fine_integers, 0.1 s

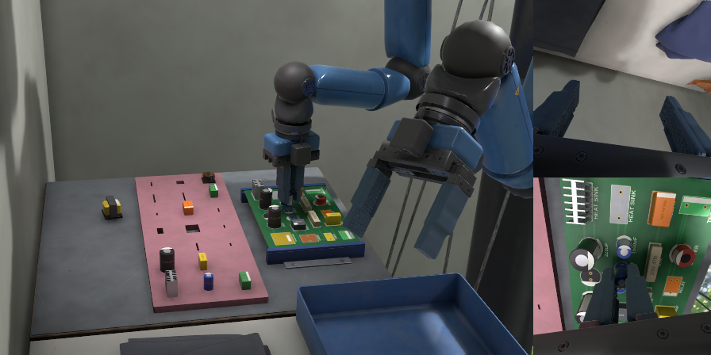R 328 -185 61, 0 0 -100, -99 11 0, 15. L 607 379 315, 65 20 -73, -7 98 20, 94. Base. Camera 1129 908 700, -52 -75 -41, -83 55 3
32764,-18537,6125,20965,-23378,-17,1481,60670,37921,31487,35,24117,2797,9400,0,0,0

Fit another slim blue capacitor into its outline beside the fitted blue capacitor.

32811,-18547,5957,20937,-23421,-3,1092,60664,37934,31485,29,24113,2774,9400,3,-2,0
